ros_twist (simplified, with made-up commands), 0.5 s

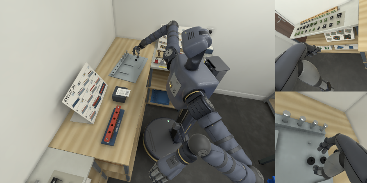R 240 -738 81, 0 0 -100, 51 -86 0, 40, tips 15 19 124, 24 74 126, 7 74 125, -10 40 66, -21 39 59. L 327 442 316, 0 0 -100, -97 -26 0, 96, tips 15 12 123, 21 -106 124, 4 -106 125, -13 -107 122, -28 -104 102. Base. Camera 475 560 990, -13 -64 -76, -98 17 2

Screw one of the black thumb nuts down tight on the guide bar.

right_twist: {linear: {x: -0.002, y: -0.005, z: -0.018}, angular: {x: 0.00, y: 0.00, z: 0.00}}
right_gripper: {position: 0.040}
right_thumb: {thumb_x: 0.000, thumb_y: 0.000, thumb_z: 0.000}
right_index: {index_x: 0.000, index_y: 0.000, index_z: 0.000}
right_middle: {middle_x: 0.000, middle_y: 0.000, middle_z: 0.000}
right_ring: {ring_x: 0.000, ring_y: 0.000, ring_z: 0.000}
right_little: {little_x: 0.000, little_y: 0.000, little_z: 0.000}
left_twist: {linear: {x: 0.000, y: 0.000, z: 0.000}, angular: {x: 0.00, y: 0.00, z: 0.00}}
left_gripper: {position: 0.096}
left_thumb: {thumb_x: 0.000, thumb_y: 0.000, thumb_z: 0.000}
left_index: {index_x: 0.000, index_y: 0.000, index_z: 0.000}
left_middle: {middle_x: 0.000, middle_y: 0.000, middle_z: 0.000}
left_ring: {ring_x: 0.000, ring_y: 0.000, ring_z: 0.000}
left_little: {little_x: 0.000, little_y: 0.000, little_z: 0.000}
cmd_vel: {linear: {x: 0.000, y: 0.000}, angular: {z: 0.000}}
